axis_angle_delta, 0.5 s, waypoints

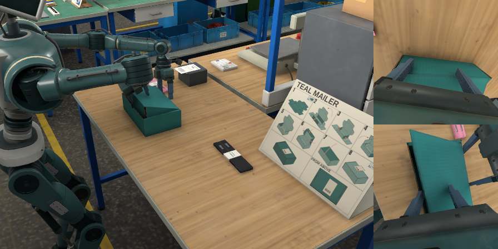R 440 -12 119, 32 34 -88, 94 1 35, 61. L 579 41 76, -8 -19 -98, 1 -98 19, 105. Base. Camera 4 -1345 849, 37 76 -53, 89 -45 -1

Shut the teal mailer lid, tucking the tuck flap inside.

right position: -0.3 0.0 -1.5; rotation: -0.04 1.00 0.00 18.4; gripper: 10.0
left position: 0.5 0.0 0.5
base: 0.0 0.0 0.0
